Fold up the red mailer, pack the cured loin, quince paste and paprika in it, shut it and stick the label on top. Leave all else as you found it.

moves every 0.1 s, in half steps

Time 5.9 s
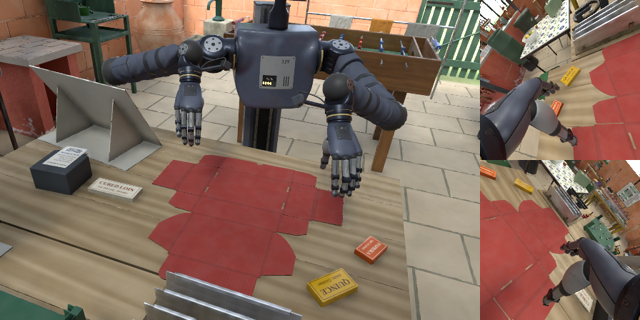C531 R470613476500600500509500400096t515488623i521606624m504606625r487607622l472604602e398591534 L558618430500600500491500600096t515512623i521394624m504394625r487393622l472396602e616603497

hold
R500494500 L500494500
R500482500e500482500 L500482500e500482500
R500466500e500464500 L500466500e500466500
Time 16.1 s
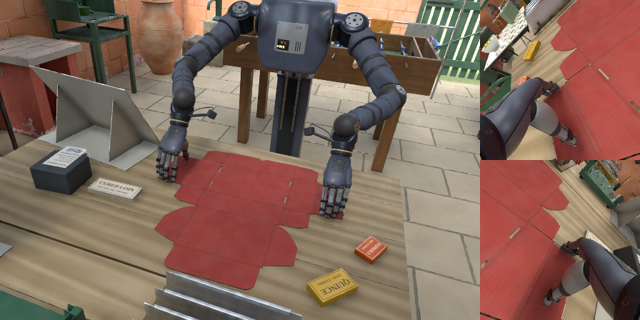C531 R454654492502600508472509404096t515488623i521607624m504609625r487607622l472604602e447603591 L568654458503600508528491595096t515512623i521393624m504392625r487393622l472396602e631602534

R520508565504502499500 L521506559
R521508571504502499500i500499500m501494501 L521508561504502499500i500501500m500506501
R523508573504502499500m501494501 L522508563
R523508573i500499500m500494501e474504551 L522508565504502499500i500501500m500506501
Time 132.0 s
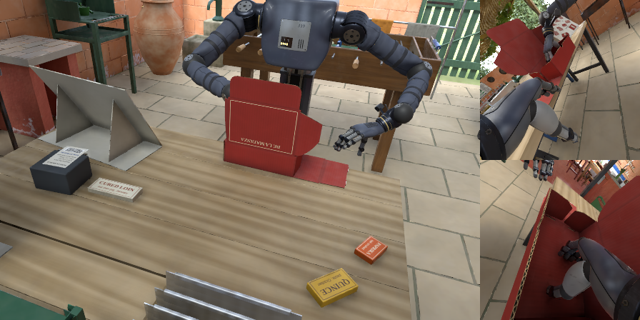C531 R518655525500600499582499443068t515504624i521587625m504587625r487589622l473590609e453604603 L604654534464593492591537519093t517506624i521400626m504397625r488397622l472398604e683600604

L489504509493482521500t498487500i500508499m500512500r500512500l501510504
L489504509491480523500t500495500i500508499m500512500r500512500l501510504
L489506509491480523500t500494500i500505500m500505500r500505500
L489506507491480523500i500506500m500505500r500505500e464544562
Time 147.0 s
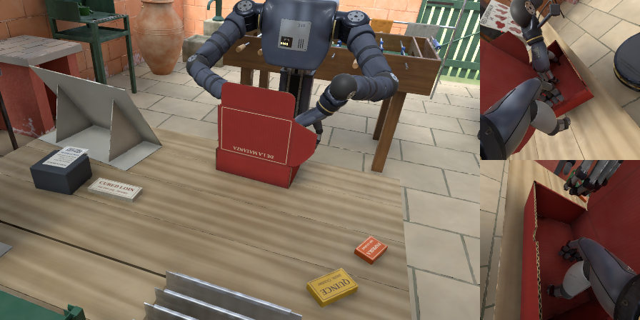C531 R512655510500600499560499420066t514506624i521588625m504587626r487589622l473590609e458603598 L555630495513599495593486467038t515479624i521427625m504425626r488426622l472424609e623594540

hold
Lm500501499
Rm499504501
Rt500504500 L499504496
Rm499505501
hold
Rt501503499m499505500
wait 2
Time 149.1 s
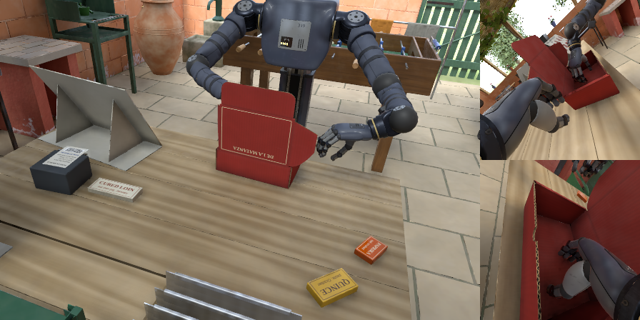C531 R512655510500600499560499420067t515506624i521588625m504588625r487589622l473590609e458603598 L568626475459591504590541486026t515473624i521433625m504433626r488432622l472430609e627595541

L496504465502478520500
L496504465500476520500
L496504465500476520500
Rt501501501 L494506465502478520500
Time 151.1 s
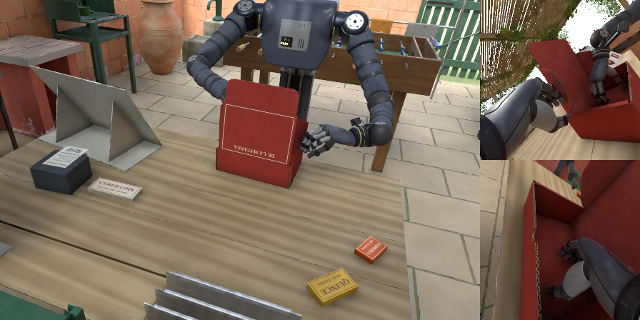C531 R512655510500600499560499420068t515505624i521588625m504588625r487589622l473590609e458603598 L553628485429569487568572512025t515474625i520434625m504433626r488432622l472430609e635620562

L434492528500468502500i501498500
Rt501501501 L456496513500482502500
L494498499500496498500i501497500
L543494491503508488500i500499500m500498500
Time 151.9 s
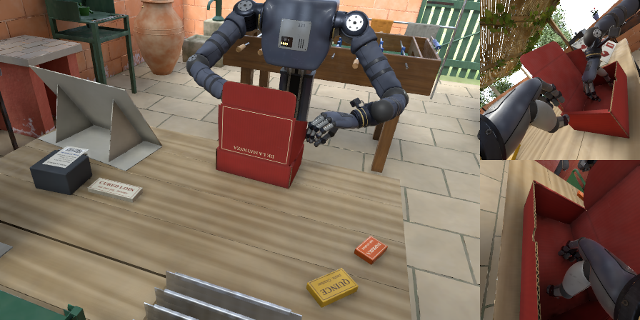C531 R512655510500600500560500420068t515506625i521588625m504589625r487589622l473590609e458603598 L560624495444582488581557516026t515474625i521432625m504432625r488432622l472430609e650614565

R499432510500508500500 L491478569506516468500t500505500i500495500m500495500r500495500l500495500
R497416512500510500500m500498500 L495476542508502471500t500514500i500487500m500487500r500487500l501490500
R494424517500510500500t499499500m500497499 L508474515507486473500t500521500i500480500m500485500r500479500l500482501
R487432523500510500500 L516476502507480473500t500519500i500482500m500482500r500483500l500484500
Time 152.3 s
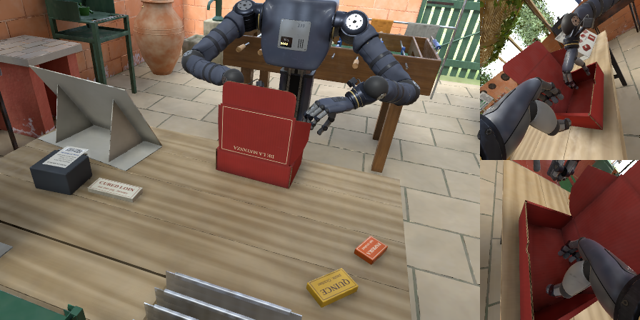C531 R511639513500600499554500416068t516506625i521588625m504590626r487589622l473590609e453598599 L561619505464593494591537517049t515485625i521420625m504421625r488420622l473419610e656605561

R481438526502510500500 L516476500507478473500r500489500l500490499
R470444533502512500500 L514476500507478473500l500495498
R459448539500516500500 L512478499507482475500
R452454546500518498500 L506486501504490484500
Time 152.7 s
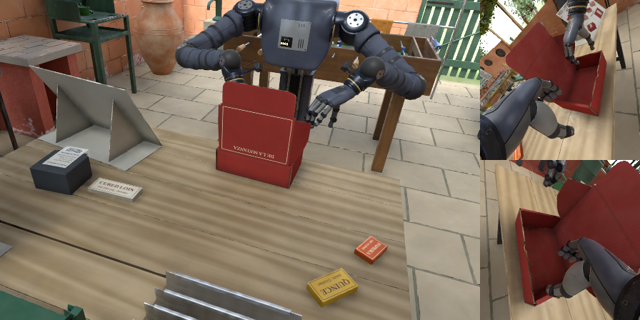C531 R505626520500600499545500411068t515505625i521588625m504588625r487589622l473590609e445593604 L565614505485599495593516533073t515497625i521409625m504409625r488409622l473410609e656598556

R450456548502516500500e454474545
R447458550502516500500
R452462544500516500500
R473478527500510500500
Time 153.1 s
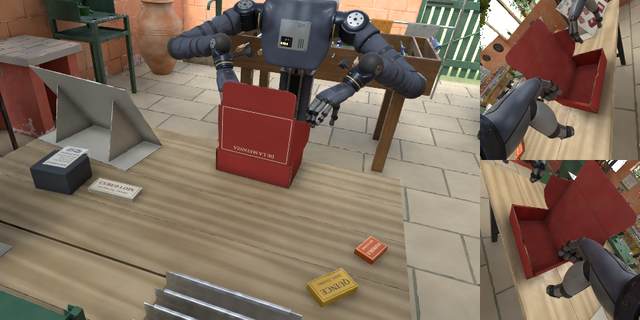C531 R495618530500600499535500406068t515505625i521588625m504588625r487589622l473590609e436589614 L566614505487599495593514535073t515497625i521409625m504409625r488409622l473411609e656597556

L500500500
R500500498502500500500
hold
hold
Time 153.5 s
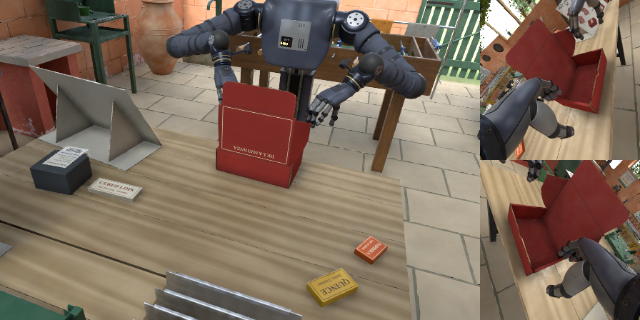C531 R493616532500600500532500405068t515505625i521588625m504588625r487589622l473590609e435588615 L566614505487599495593514535073t515497625i521409625m504409625r488409622l473411609e656597556

hold
R500500502 L500498502
R500500502 L501498504
hold
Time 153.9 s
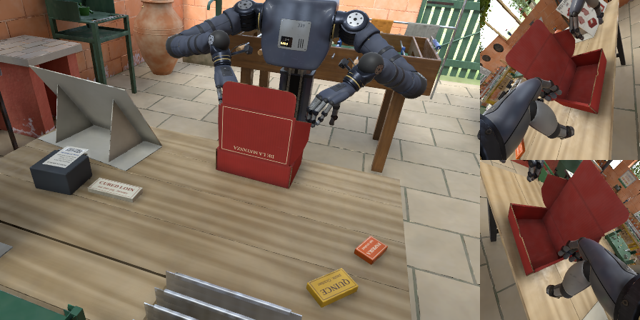C531 R493616532500600500532500405068t515505625i521588625m504588625r487589622l473590609e435588615 L566613505487599495593514534073t515497625i521409625m504409625r488409622l473411609e656597556

hold
hold
R467512524490502497500
R432526546479502493500
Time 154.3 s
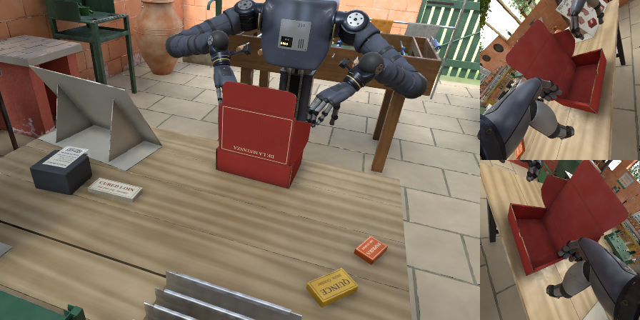C531 R490617534501600497531497405068t515505625i521588625m504588625r487589622l473590609e433588620 L566614505487599495593514535073t515497625i521409625m504409625r488409622l473411609e656597556

R418532558473502491500
R420530557475502491500
R428528544477504493500
R436524526477504493500
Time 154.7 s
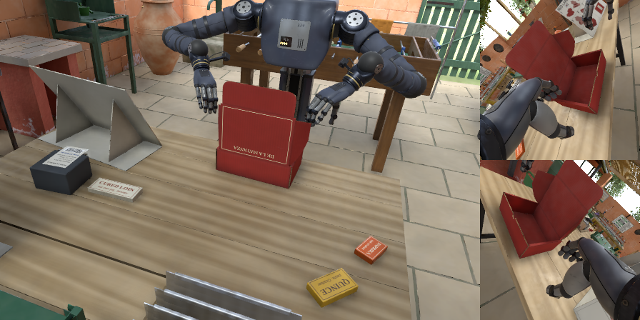C531 R475623544506598480529479407068t515505625i521588625m504588625r487589622l473590609e426585648 L565613506487599495593514534073t515497625i521409625m504409625r488409622l473411609e656597556

R449518504479502493500
R458510481481502494500
R468506462483502494500
R478504453486502496500
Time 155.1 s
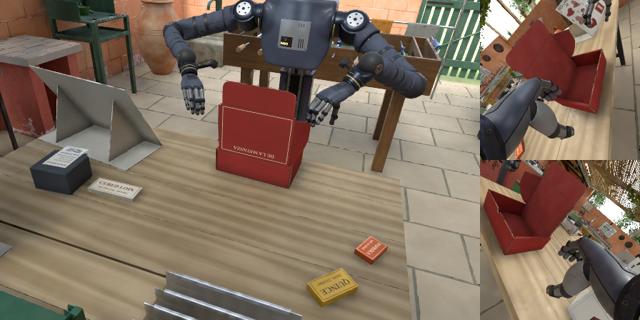C531 R464626541511592463526461411068t515505625i521588625m504588625r487589622l473590609e425584655 L566613505487599495593514535073t515497625i521409625m504409625r488409622l473411609e656597556

R490500469492502497500
R497500490496500500500
hold
R500500502
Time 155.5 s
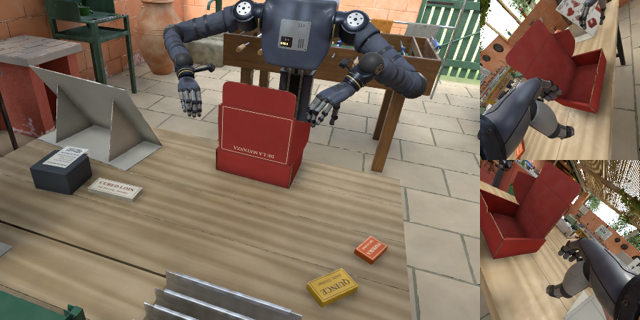C531 R462626537511591459525458413068t515505625i521588625m504588625r487589622l473590609e426586653 L566614505487599495593514535073t515497625i521409625m504409625r488409622l473411609e656597556

L500498500
R500490500e498484500 L500490500e504486499
R500476500e498470500 L500476500e504470499
R500460500e500460500 L500460500e502460498
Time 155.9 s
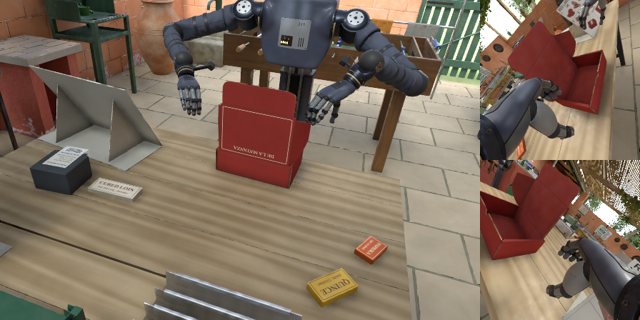C531 R462624537511591459525458413068t515505625i521588625m504588625r487589622l473590609e425582653 L566612505487599495593514534073t515497625i521409625m504409625r488409622l473411609e656594556

R500450502e500456500 L502450500e500456498
R500448502e500456500 L502450500e500456498
R500454500e500458500 L500456500e500458500
R500458500e500458498 L500458500e500458500
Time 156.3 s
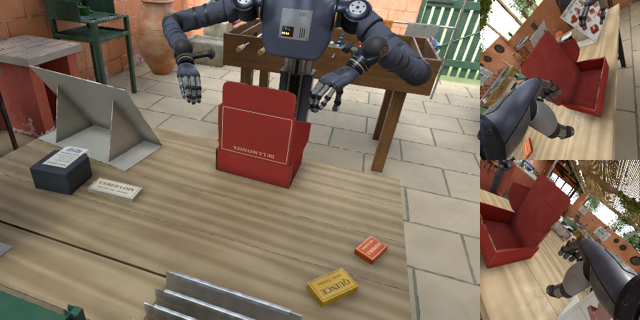C531 R462612537511591459525458413068t515505625i521588625m504588625r487589622l473590609e425573653 L566600505487599495593514534073t515497625i521409625m504409625r488409622l473411609e656584555

R502462500e500458500 L500460500e500460500
R502464500e500460500 L500462502e500460500
R500470500e502464500 L500472502e501464504
Re502478500 L500486500e501478504
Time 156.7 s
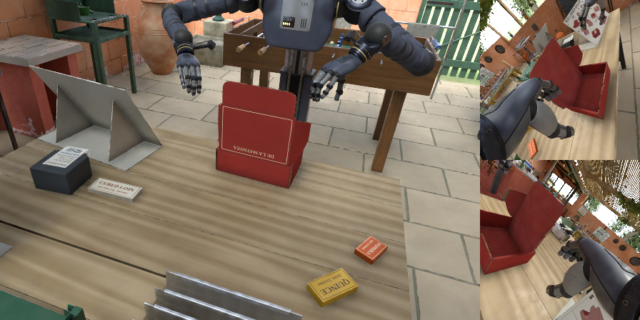C531 R462605537511591459525458413068t515505625i521588625m504588625r487589622l473590609e425564653 L566592506487599495593514534073t515497625i521409625m504409625r488409622l473411609e656575556

R500498500
hold
hold
hold
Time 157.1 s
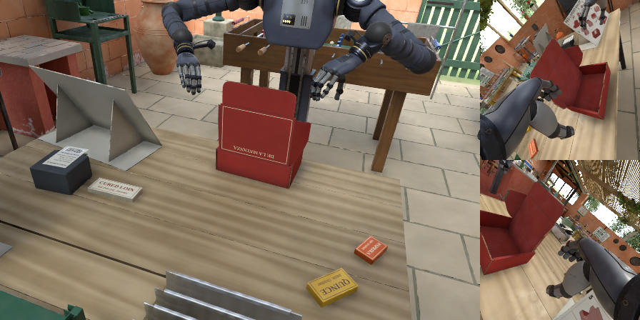C531 R462605537511591459525458413068t515505625i521588625m504588625r487589622l473590609e425563653 L566592505487599495593514535073t515497625i521409625m504409625r488409622l473411609e656575556

hold
B507500505
B521500513
B536501522
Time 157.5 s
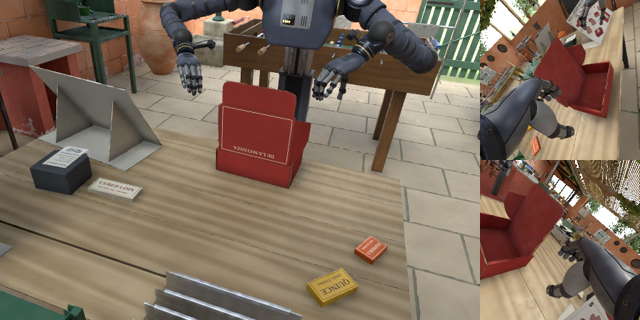C531 R464603530512590459527457414068t515505625i521588625m504588625r487589622l473590609e424563646 L568591501487599494592514537073t515497625i521409625m504409625r488409622l473411609e657575554

L500508486 B547501529
R501506488 L501508488502498500500 B553502533
B554502534
B551501531
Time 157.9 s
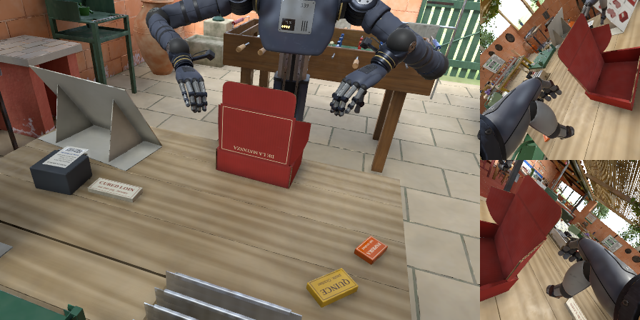C531 R469605500516591461535458416068t515505625i521588625m504588625r487589622l473590609e419563611 L576592481488599494588514546073t515497625i521409625m504409625r488409622l473411609e660575542

R501496504 B543501525
B530501519
R497498506 L498496504 B515500510
hold
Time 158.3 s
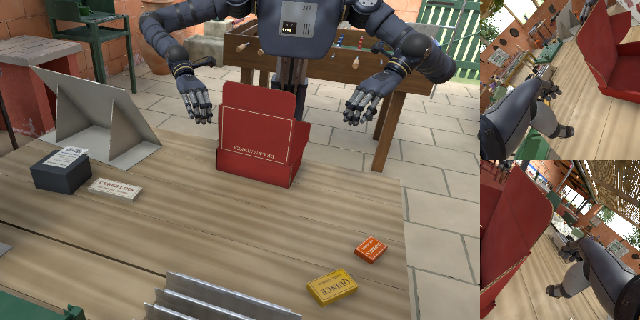C531 R474605481518591462540458418068t515505625i521588625m504588625r487589622l473590609e417563590 L581592468488599494585514551073t515497625i521409625m504409625r488409622l473411609e662575535

hold
hold
L500502498
hold
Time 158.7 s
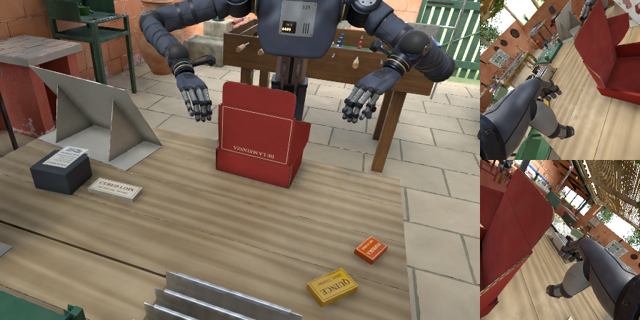C531 R473604482518591462540458419068t515505625i521588625m504588625r487589622l473590609e417563590 L581592469488599493585514551073t515497625i521409625m504409625r488409622l473411609e662575535

hold
hold
hold
hold
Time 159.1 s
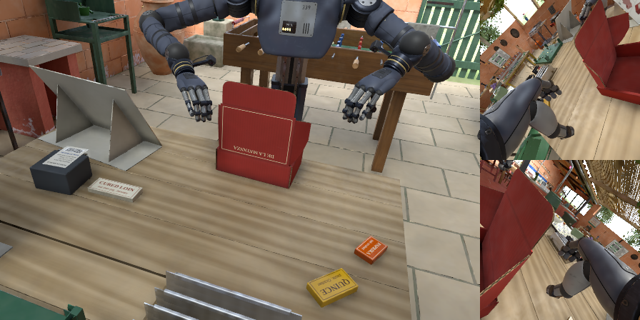C531 R474604483518591462540458419068t515505625i521588625m504588625r487589622l473590609e417563590 L581592470488599493585514551073t515497625i521409625m504409625r488409622l473411609e662575535

R467518486507512507500t500498500i500502500m500502500r500503500l500502499
R433536474512526514500t500490500i500510500m500510500r500510500l500508497
R421542470514530516500i500509500
R421542470516530516500l499507497
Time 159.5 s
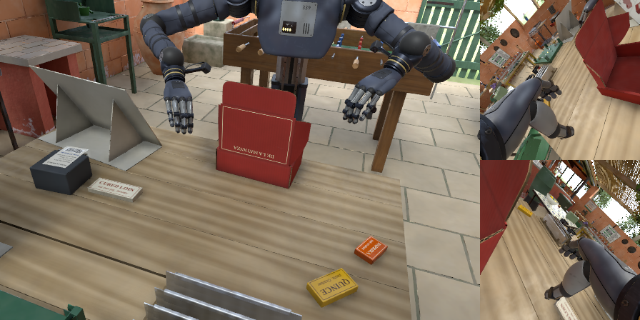C531 R462611478506594467530467410084t515497625i521596625m504596625r487597622l473595607e418566588 L581592469488599493585514551073t515497625i521409625m504409625r488409622l473411609e662575535

R421542468516530516500m500502500
R421542468514530516500l499502499
R421542468514530518500
R421542470514528518500
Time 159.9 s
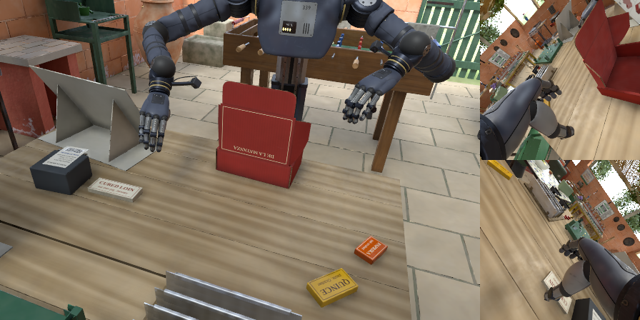C531 R441622471486597481509482402087t515495625i521597625m504598625r487598622l473596607e422570581 L581592469488599493585514551073t515497625i521409625m504409625r488409622l473411609e662575535

R423542470514528518500
R421542468516530518500
R421542468516530516500
R422542466514530516500
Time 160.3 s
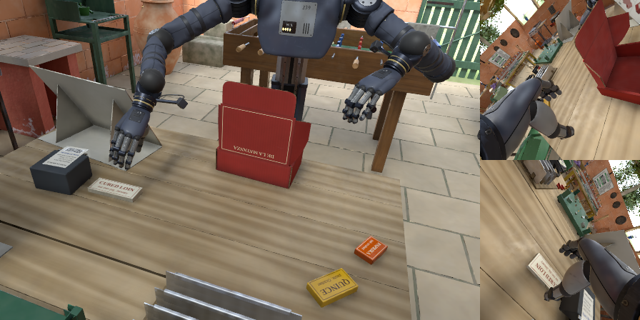C531 R423631465472596498488494401087t515495625i521597625m504598625r487598622l473596606e428575571 L581592469488599493585514551073t515497625i521409625m504409625r488409622l473411609e662575535

R422544466514530518500
R427540469514526518500
R456524482509516511500
R487506494
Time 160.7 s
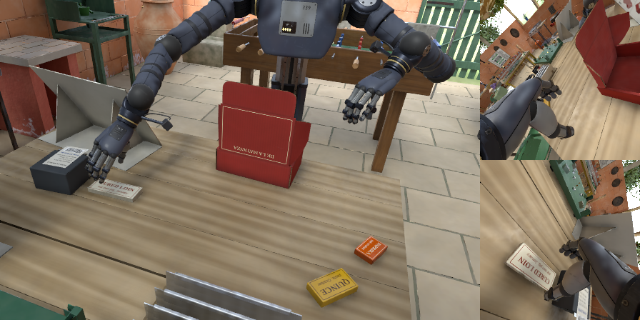C531 R410638460465593511473501404087t515495625i521597625m504598625r487598622l472596606e437576557 L581592469488599493585514551073t515497625i521409625m504409625r488409622l473411609e662575535

hold
hold
R498546502t500503500i500496500m500496500r500496500l500499501
R496590501t500504500i500494500m500495500r500495500l500496502e530524482
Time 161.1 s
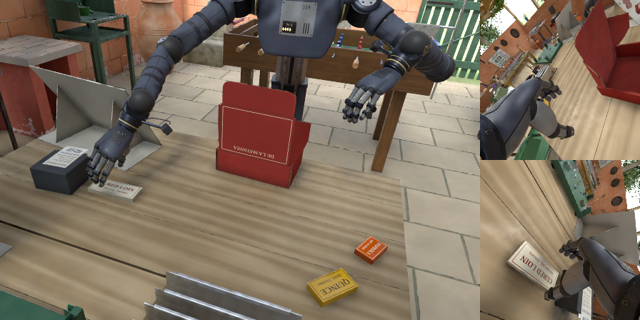C531 R410641460464593510473500404086t515496625i521597625m504598625r487598622l472596606e439578557 L581592470488599493585514551073t515497625i521409625m504409625r488409622l473411609e662575535

R498584500m500495500r500495500
R500550498t500503500i500495500m500495500r500495500
R502528502t500503500i500496500m500495500r500495500l500497501
R500514502t500503500l500498501
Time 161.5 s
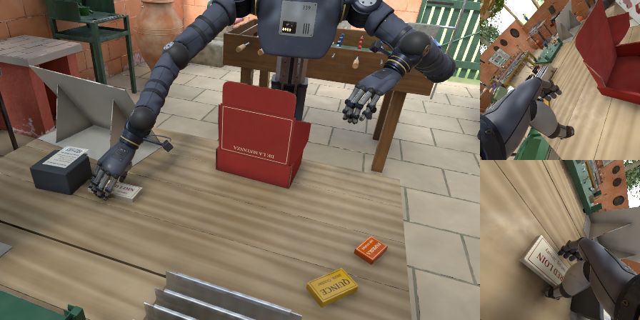C531 R410655460464593510473500404073t515501625i521589625m504590625r488590622l473591608e444581553 L581592469488599493585514551073t515497625i521409625m504409625r488409622l473411609e662575535

Rt500503500
Rt500503500
Rt500499500
Rt500504500i501496500m500498500r500493500l500494501
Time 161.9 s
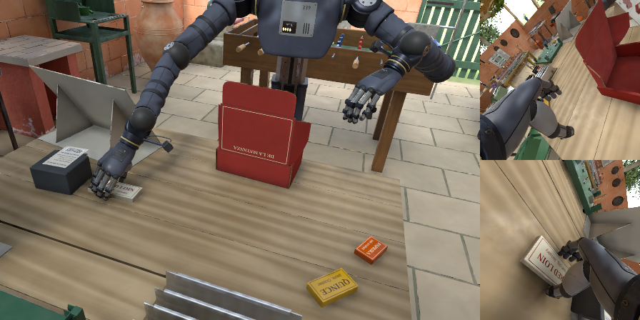C531 R410655460464593510473500404070t515503625i520588625m504589625r488589622l473591609e445581553 L581592469488599493585514551073t515497625i521409625m504409625r488409622l473411609e662575535

Rt500513500i501491500m500495499l500493501
Rt501523499i500486500m500493499l500495500
Rt501525497i500484499m500492499r500496500l500497499
Rt501522495i500483498m500490499r500493500l500494500
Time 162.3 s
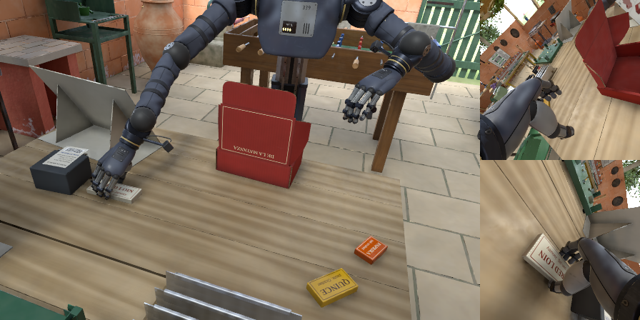C531 R410655460464593510473500404053t515515625i520583625m504584625r488581622l473583609e445581553 L581592469488599493585514551073t515497625i521409625m504409625r488409622l473411609e662575535

Rt501521496i500481498m500489499r500493500l500493500
R500502502t501522496i500480498m500488499r500494500l500494500
R500492502t501523496
R500476502t501524495i500482498m500491499
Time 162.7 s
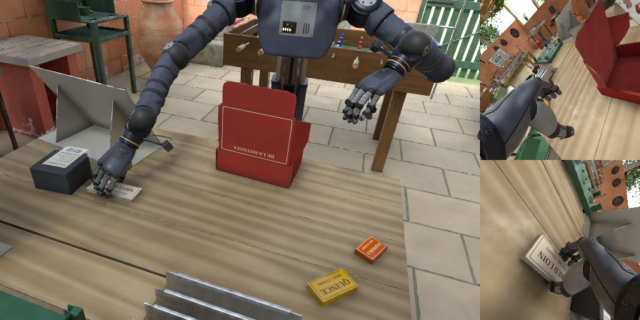C531 R410655460464593510473500404052t515513625i521581626m504581625r488576622l473576609e444581553 L581592469488599493585514551073t515497625i521409625m504409625r488409622l473411609e662575535

R500450500
R500436500
R500454500t501524496i500485498r500497499
R500482500
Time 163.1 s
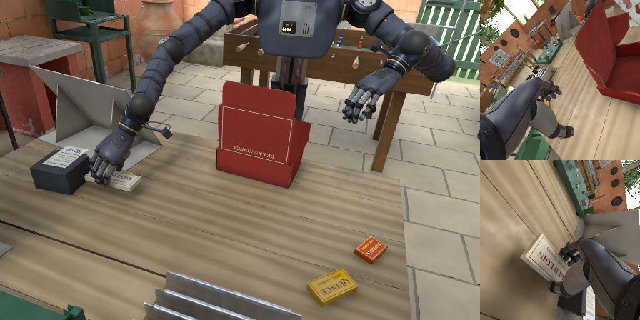C531 R410644460464593510473500404052t515513625i521580626m504581625r487575622l473576609e439578556 L581592469488599493585514551073t515497625i521409625m504409625r488409622l473411609e662575535

R500498500t501522496r500498499
Rt500522496m501493499r500498500
R504494502498500500500t500521497i500486498
R521460511486496498500r500498500
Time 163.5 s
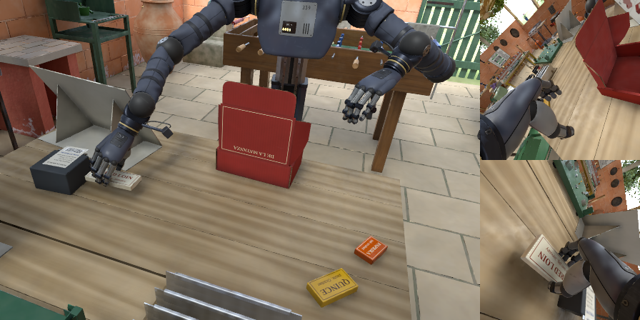C531 R411643461464593508473499404052t515513625i521580626m504581625r487574621l473576609e439578557 L581592469488599493585514551073t515497625i521409625m504409625r488409622l473411609e662575535

R538426521476492495500r500497500
R545410528471490492500e440478577
R547406528469490492500
R551408526469490492500t501522496r500501500
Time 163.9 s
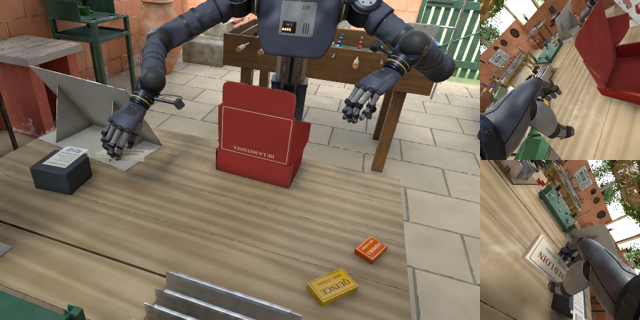C531 R421623465469594484480477405053t515513625i521580626m505581625r487571621l473576609e427575573 L581592469488599493585514551073t515497625i521409625m504409625r488409622l473411609e662575535

R551408524469490492500
R549408524471490490500
R549406524471490490500
R549408526469490492500t502521497
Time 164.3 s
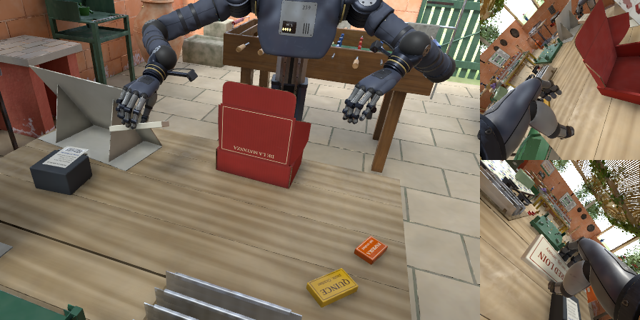C531 R432603470476589461485457411052t515513624i521580626m505581625r487572621l473576609e421570585 L581592469488599493585514551073t515497625i521409625m504409625r488409622l473411609e662575535

R547408526469490492500
R547408524469490492500e486474535
R550410522469490492500e486474533
R549412524469490492500
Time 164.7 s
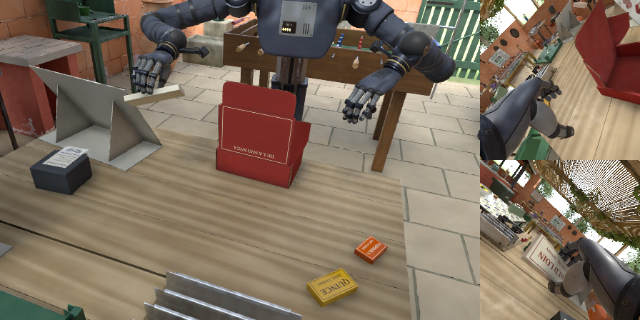C531 R443582474484578439488437423053t515513625i521580626m505581625r487572621l473576609e417565594 L581592469488599493585514551073t515497625i521409625m504409625r488409622l473411609e662575535

R545416524471492492500
R529444514480494496500
R509480505
hold
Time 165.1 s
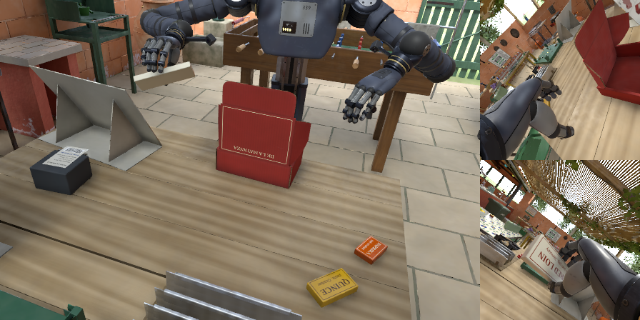C531 R448572477489571430489429430053t515513625i521580626m505581625r487572621l473576609e416563597 L581592469488599493585514551073t515497625i521409625m504409625r488409622l473411609e662575535

hold
hold
hold
B503500497
B512500485
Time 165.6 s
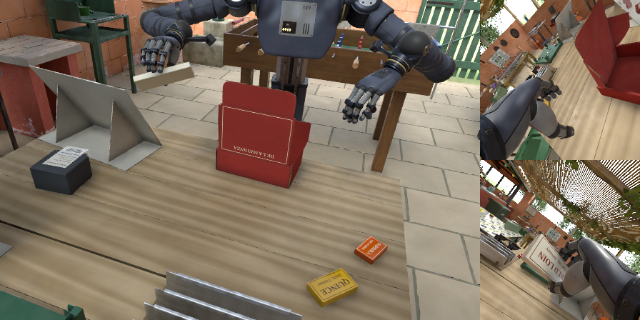C531 R448573477489571430489429430053t515513625i521580626m505581625r487572621l473576609e416563598 L581592469488599493585514551073t515497625i521409625m504409625r488409622l473411609e661575534

B525499469
R495504493 L495504493 B537499454
L491506491 B546498445
R495504495 B550497438
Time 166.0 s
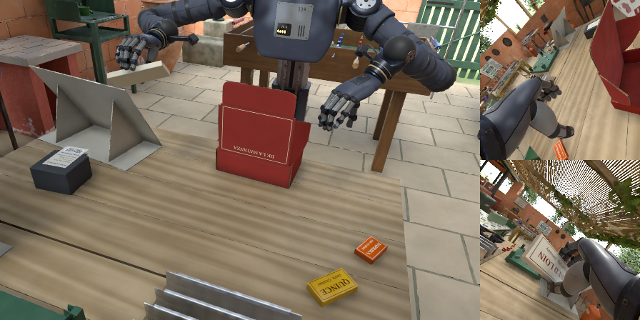C531 R428572477479571432480429432053t515513625i521580626m505581625r487572621l473576609e412563601 L558592452487599494591514539073t515497625i521409625m504409625r488409622l473411609e647575506

B551497437
R499498506 L500496504 B547498443
B540498451
B529499463
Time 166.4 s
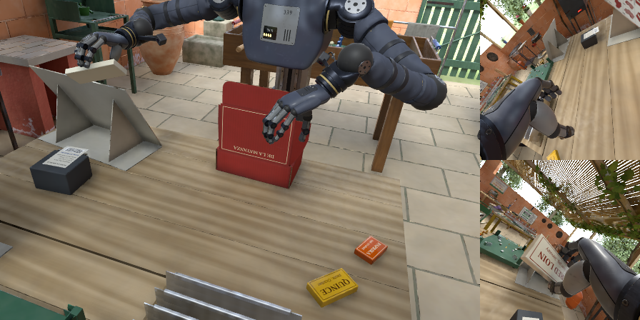C531 R400573482468571437468429437053t515513625i521580626m505581625r487572621l473576609e408562607 L524592433487599497597514522073t515497625i521409625m504409625r488409622l473411609e621575471

R504496502 B516500480
L507496505
R509492505
L507496505
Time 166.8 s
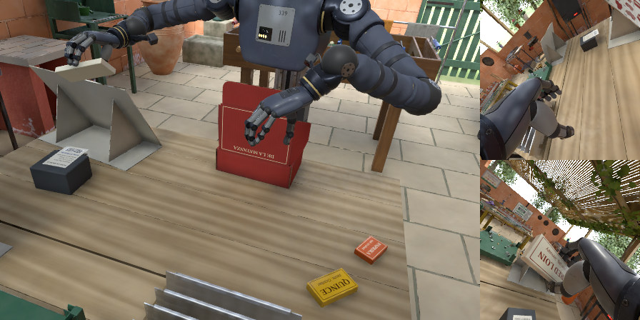C531 R395573483466571438466429438053t515513625i521580626m505581625r487572621l473576609e407563608 L517592430487599498597514519073t515497625i521409625m504409625r488409622l473411609e616575464

hold
hold
hold
hold
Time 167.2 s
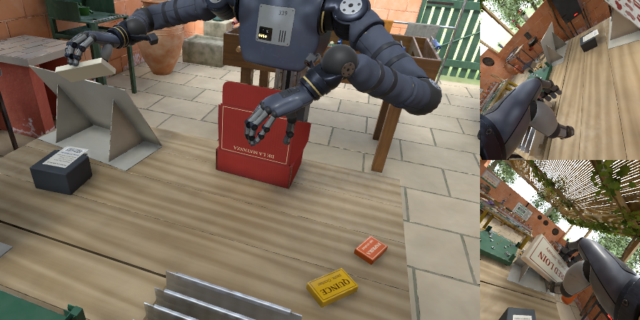C531 R395573483465571438466429438053t515513625i521580626m505581625r487572621l473576609e407563608 L517592431486599498597514519073t515497625i521409625m504409625r488409622l473411609e616575465

hold
hold
Rt503521497i499487498m499493498r500499500
L505508491500492500500t500506500i500494500m500494500r500493500l500494498
